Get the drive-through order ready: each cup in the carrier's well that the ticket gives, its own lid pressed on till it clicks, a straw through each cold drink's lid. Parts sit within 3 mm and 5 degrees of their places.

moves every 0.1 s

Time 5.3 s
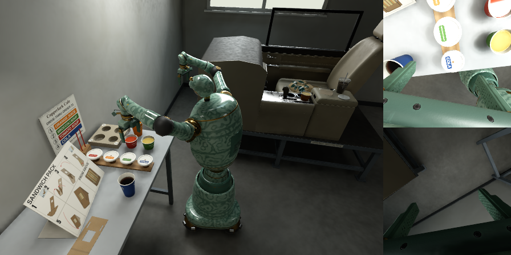C536 R486709703499600500444499417110e553681692 L415707509500600500555500584110e470654462

hold
R501497499 L501497500e498503497
R501490499e501491498 L501491499e498497496
R502481499e501483496 L502483498e502483498
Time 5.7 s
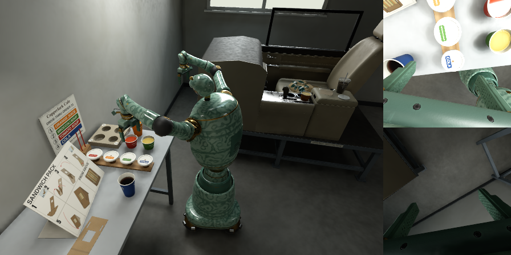C536 R486706702499600500444499417110e553679691 L415704509500600500555500584110e470654461

R502475499501500501500e501476494 L502476498500500501500e506471502
R502471499e500473493 L502471499e507467505
R501474500500500500500e499474493 L501473500e505470505
R500478500e499477494 L500478500e503474503
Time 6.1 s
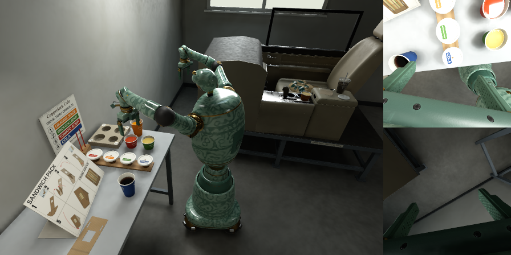C536 R487695702499600500444499417110e553668689 L416693509499600500555501584110e472641463

R499480500e499479495 L500481500e501476501
R500478500e499477494 L500478500e501475501
R500479500e499477494 L500478500e501475501
R500480500e499478495 L500479500e500477501
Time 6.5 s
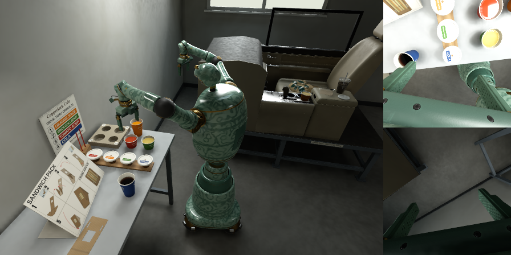C536 R487686702499600500444499417110e553659686 L416684509499600500555501584110e472631463

R499482501e499479495 L499482500e499478501
R499487501e499482496 L499486500e497481500
L499494500e497490500
R500499500500500500500
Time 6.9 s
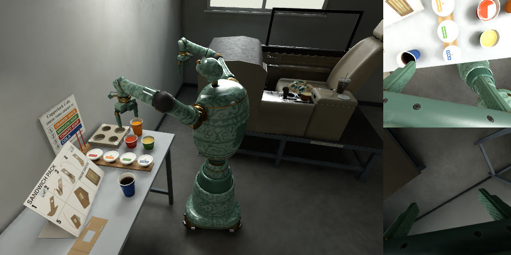C536 R487682702499600500444499417110e552651685 L415680509499600500555501584110e472623464

L500500500500500499500
hold
R501498499500500500500
L501499500
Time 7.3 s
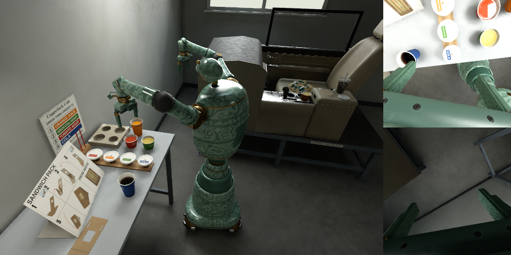C536 R486682703499600500444499417110e552652685 L415680509500600500555500584110e471623464

B500500503
B501500510
B502500518
B503501525
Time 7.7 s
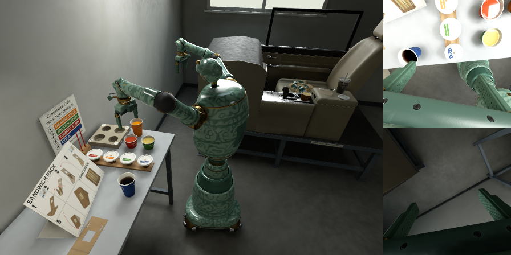C536 R481682700499600500447499415110e549652685 L417680505500600500552500586110e474623462

B504501532
B505501540
B505501547
B506502553
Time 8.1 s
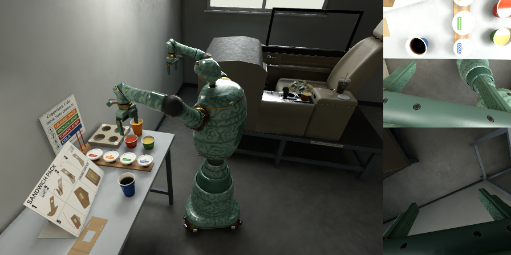C536 R464682693499600499456499410110e532652685 L420680492500600500543500590110e482623455

B507502560
B507502564
B508502569
B508502574
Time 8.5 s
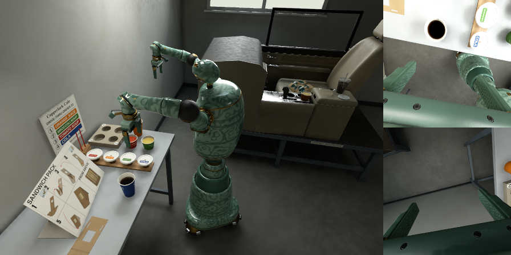C536 R433682673499600499477499403110e505652680 L433680467500600500522500597110e499623445

B509502578
B509502581
B510503584
B510503585
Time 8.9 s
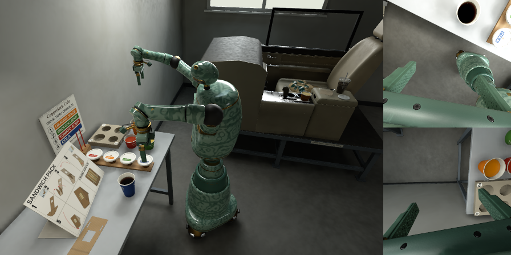C536 R404682642500600499501499400110e473652667 L454680442500600500498500600110e522623437

B510503586
B509503585
B509503587
B509502584
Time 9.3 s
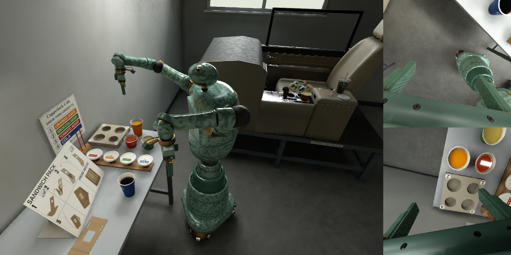C536 R383682604500600499526499403110e443652644 L481680423500600500473500596110e549623435

B510502583
B510502581
B509503577
B508503574
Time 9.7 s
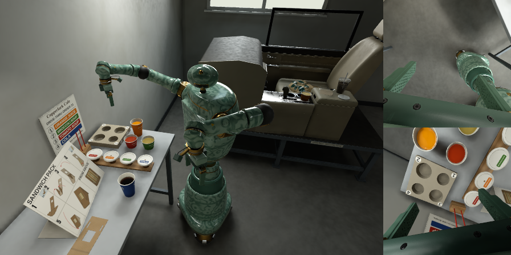C536 R372682569500600499545499411110e420652618 L505680412500600500454500589110e573623439

B508502569
B507501565
B506502559
B506502552
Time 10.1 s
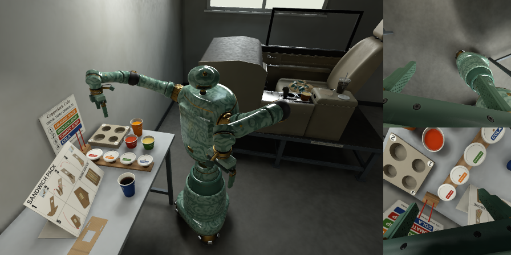C536 R370682532500600499563499422110e408652593 L533680407500600500436500577110e592623446

B506501545
B505501539
R499500501 B503501532
B502501524
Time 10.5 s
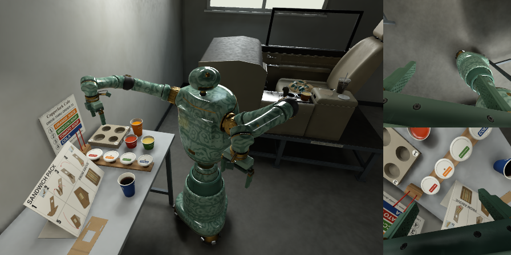C536 R372682513500600499571499429110e402652576 L547680407500600500428500570110e602623452

B502500517
B501500509
hold
hold
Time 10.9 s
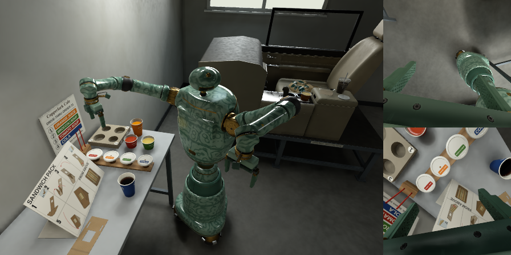C536 R372682509500600499573499431110e401652571 L550680407500600500427500568110e605623455

hold
hold
hold
R503507507500496500500
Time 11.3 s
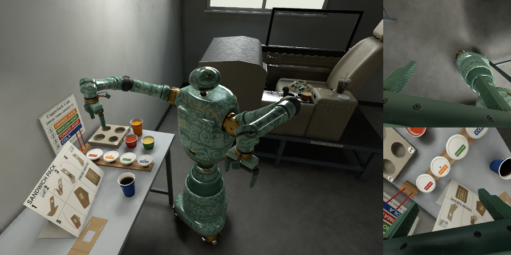C536 R372682509500600499572499431110e401652571 L551680407500600500427500568110e605623454

R507516515500492500500
R511527526500486500500
R514536533500481500500
R517543539500477499500
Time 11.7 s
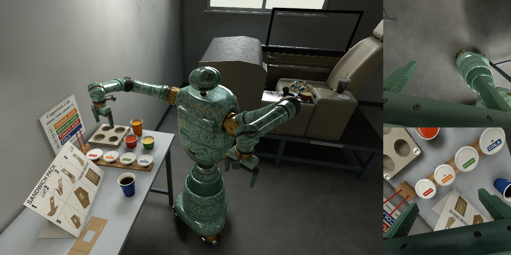C536 R377695521499600499586500450110e399659585 L551680407500600500427500568110e605623454

R518545542500476499500
R519548544500475499500
R519547543500475499500
R519547542501475499500
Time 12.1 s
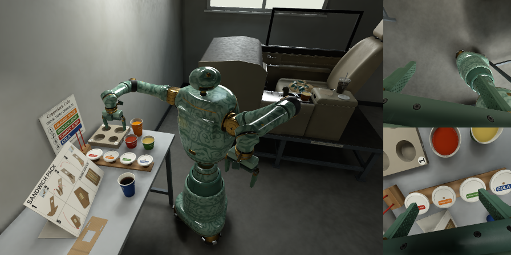C536 R385715539500600499599500484110e402670606 L551680407500600500427500568110e605623454

R519547542501475500500
R519546542500476500500
R518543540500477499500
R515538536500480499500
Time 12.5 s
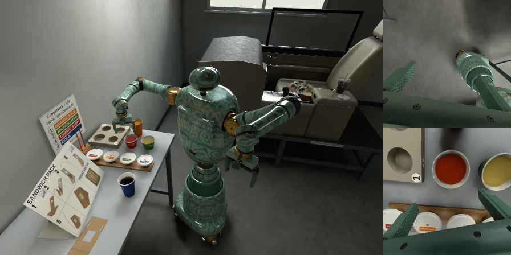C536 R391732554500600500599500515110e412676623 L551680407500600500427500568110e605623454

R512531529500483500500
R509522520500488500500
R506514513500492500500
R503507507
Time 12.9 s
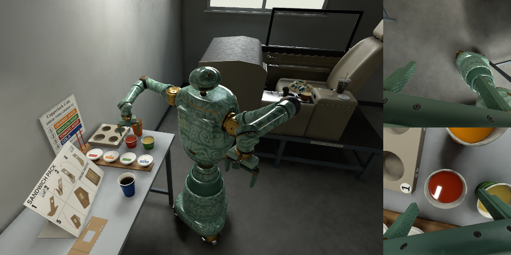C536 R395743564500600500594500534110e418677631 L551680407500600500427500568110e605623454

hold
R500500500
hold
R500501500
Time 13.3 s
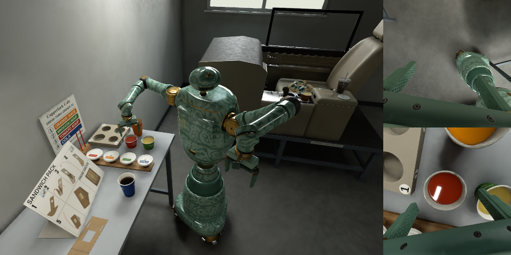C536 R395743564500600500594500534110e419677632 L551680407500600500427500568110e605623454

R498508500
R496517500
R496525500
R499527500
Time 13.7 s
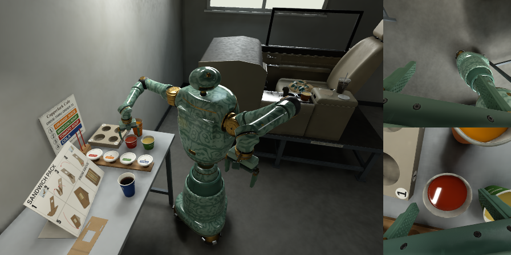C536 R394751564500600500594500534110e417677630 L551680407500600500427500568110e605623454

R500524500
R501518500500500500500
R500510500
R500503500
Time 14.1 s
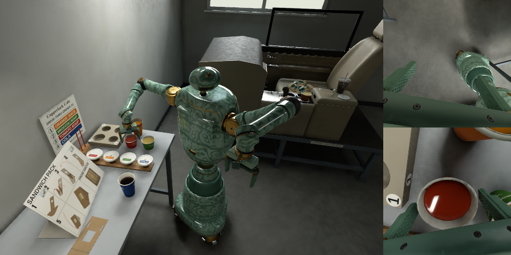C536 R394758564500600500594500534110e415678628 L551680407500600500427500568110e605623454

hold
R501499501500500500475
hold
hold
